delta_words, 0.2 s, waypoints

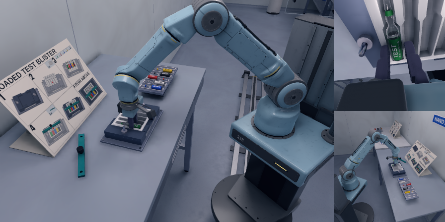R -131 623 730, 0 100 0, 29 0 96, 23. Base. Camera 680, 0 61 79, 100 0 0

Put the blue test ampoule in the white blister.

R right 1 up 12 away 1
